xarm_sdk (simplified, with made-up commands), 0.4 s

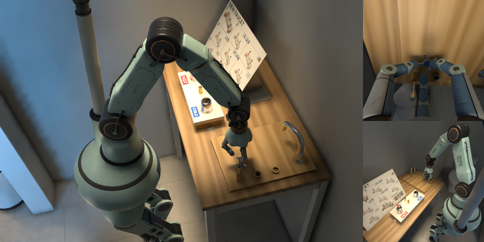R 370 -142 83, 1 0 -100, 88 -47 0, 30, tips 0 -22 146, 20 11 146, -20 12 146. Base. Camera 14 -988 1323, 12 65 -75, 96 -28 -9
arm.set_servo_cartesian([370.0, -141.9, 83.0, 179.7, -0.3, 62.1])
arm.set_gripper_position(178)
arm.move_thumb(0.0, -22.5, 146.3)
arm.move_index(20.2, 11.5, 146.3)
arm.move_middle(-19.9, 11.5, 146.4)
base.move(0.0, 0.0, 0.0)

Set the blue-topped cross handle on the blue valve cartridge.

arm.set_servo_cartesian([370.1, -143.6, 78.9, 180.2, 0.0, 61.7])
arm.set_gripper_position(177)
arm.move_thumb(0.0, -22.5, 146.0)
arm.move_index(20.5, 11.5, 146.3)
arm.move_middle(-19.6, 11.3, 146.5)
base.move(-0.1, 0.0, 0.0)
